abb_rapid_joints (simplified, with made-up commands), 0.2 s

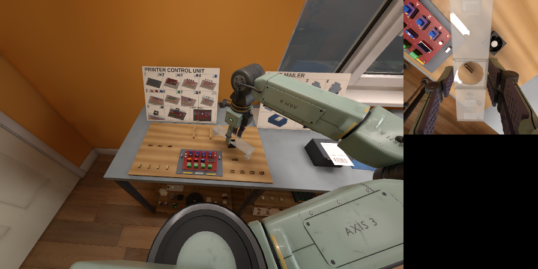R joints 78 108 -79 121 -70 90 -3, 614 -97 143, 1 0 -100, 74 -68 1, 47. Torso joints 591. Base. Head 4 48. Camera 234 5 568, 67 5 -74, 7 -100 0
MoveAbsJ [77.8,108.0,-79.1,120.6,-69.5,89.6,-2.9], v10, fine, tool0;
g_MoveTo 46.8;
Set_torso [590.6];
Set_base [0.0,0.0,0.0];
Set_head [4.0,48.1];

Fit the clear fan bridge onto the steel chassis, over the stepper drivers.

MoveAbsJ [73.0,107.0,-77.5,123.9,-68.8,90.3,-10.4], v300, fine, tool0;
g_MoveTo 37.6;
Set_base [-0.2,0.0,0.0];
